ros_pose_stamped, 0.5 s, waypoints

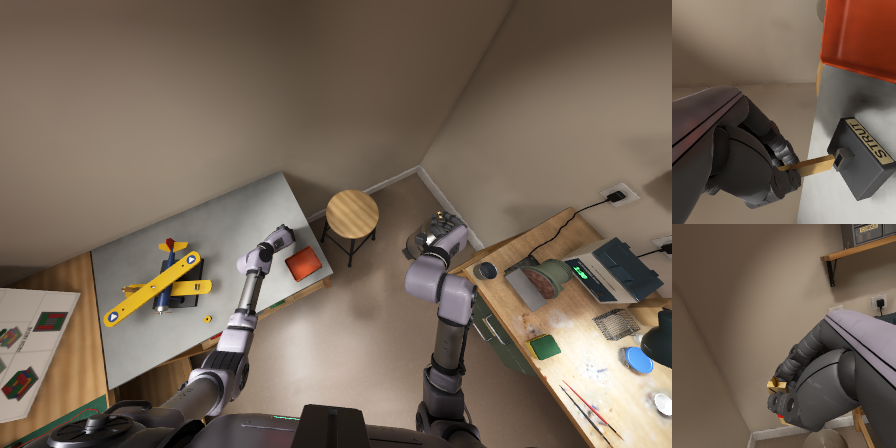R 484 -262 411, 83 8 -56, 22 -95 20, 0, tips 15 38 124, 21 53 125, 5 53 125, -11 45 120, -28 49 110. L 505 252 93, 69 26 -67, -35 94 0, 0, tips 15 -36 124, 21 -52 125, 5 -51 125, -11 -40 63, -27 -38 57. Base. Camera 216 5 984, 36 3 -93, 8 -100 0
right_pose: {position: {x: 0.4835, y: -0.2617, z: 0.4112}, orientation: {x: 0.869, y: 0.147, z: 0.470, w: 0.036}}
right_gripper: {position: 0.0003}
right_thumb: {thumb_x: 0.0152, thumb_y: 0.0375, thumb_z: 0.1236}
right_index: {index_x: 0.0209, index_y: 0.0525, index_z: 0.1252}
right_middle: {middle_x: 0.0050, middle_y: 0.0532, middle_z: 0.1250}
right_ring: {ring_x: -0.0106, ring_y: 0.0445, ring_z: 0.1202}
right_little: {little_x: -0.0284, little_y: 0.0489, little_z: 0.1096}
left_pose: {position: {x: 0.5051, y: 0.2516, z: 0.0934}, orientation: {x: -0.164, y: 0.899, z: 0.074, w: 0.400}}
left_gripper: {position: 0.0004}
left_thumb: {thumb_x: 0.0152, thumb_y: -0.0362, thumb_z: 0.1239}
left_index: {index_x: 0.0208, index_y: -0.0520, index_z: 0.1254}
left_middle: {middle_x: 0.0050, middle_y: -0.0510, middle_z: 0.1246}
left_ring: {ring_x: -0.0114, ring_y: -0.0400, ring_z: 0.0632}
left_little: {little_x: -0.0271, little_y: -0.0376, little_z: 0.0570}
base: {forward: 0.0000, left: 0.0000, turn_left: 0.000}

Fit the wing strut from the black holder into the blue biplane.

right_pose: {position: {x: 0.4835, y: -0.2617, z: 0.4113}, orientation: {x: 0.869, y: 0.147, z: 0.470, w: 0.037}}
right_gripper: {position: 0.0000}
right_thumb: {thumb_x: 0.0181, thumb_y: 0.0577, thumb_z: 0.1155}
right_index: {index_x: 0.0199, index_y: 0.0367, index_z: 0.1177}
right_middle: {middle_x: 0.0050, middle_y: 0.0451, middle_z: 0.1208}
right_ring: {ring_x: -0.0110, ring_y: 0.0443, ring_z: 0.1202}
right_little: {little_x: -0.0284, little_y: 0.0492, little_z: 0.1096}
left_pose: {position: {x: 0.5036, y: 0.2521, z: 0.2042}, orientation: {x: -0.160, y: 0.899, z: 0.072, w: 0.400}}
left_gripper: {position: 0.0000}
left_thumb: {thumb_x: 0.0181, thumb_y: -0.0593, thumb_z: 0.1143}
left_index: {index_x: 0.0199, index_y: -0.0385, index_z: 0.1198}
left_middle: {middle_x: 0.0050, middle_y: -0.0411, middle_z: 0.1193}
left_ring: {ring_x: -0.0114, ring_y: -0.0411, ring_z: 0.0581}
left_little: {little_x: -0.0271, little_y: -0.0377, little_z: 0.0538}
base: {forward: -0.0001, left: 0.0001, turn_left: 0.000}
